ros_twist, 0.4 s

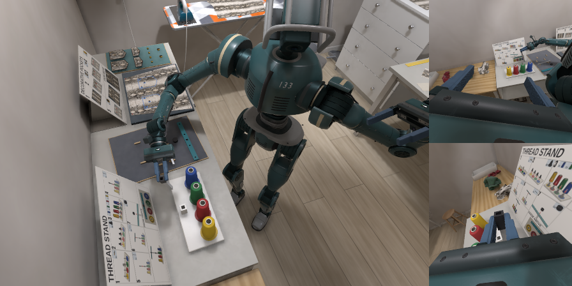R 559 -144 223, 60 72 -35, 73 -67 -11, 18. L 172 386 550, 78 -54 -33, -63 -68 -38, 110. Base. Camera 830 314 1080, -48 -38 -79, -63 77 1

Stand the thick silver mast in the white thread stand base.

right_twist: {linear: {x: -0.037, y: 0.163, z: 0.028}, angular: {x: 0.34, y: -0.52, z: 0.40}}
right_gripper: {position: 0.000}
left_twist: {linear: {x: 0.000, y: 0.000, z: 0.000}, angular: {x: 0.00, y: 0.00, z: 0.00}}
left_gripper: {position: 0.110}
cmd_vel: {linear: {x: 0.000, y: 0.000}, angular: {z: 0.000}}
